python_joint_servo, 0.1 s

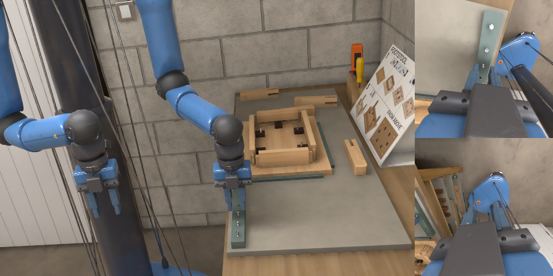R joints -20 -18 124 0 -106 50, 305 -134 167, 0 0 -100, -50 -87 0, 40. L joints -8 -3 93 0 -91 -33, 415 171 75, 0 0 -100, -65 -76 0, 25. Torso joints 831. Base. Camera 1193 -375 753, -76 47 -44, 58 80 -13
right.servo_j([-0.348, -0.315, 2.162, -0.001, -1.843, 0.870])
right.gripper.move(0.040)
left.servo_j([-0.132, -0.047, 1.631, 0.001, -1.584, -0.577])
left.gripper.move(0.025)
torso.move(0.831)
base.move(0.000, 0.000, 0.000)

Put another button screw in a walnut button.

left.servo_j([-0.131, -0.046, 1.620, 0.002, -1.574, -0.578])
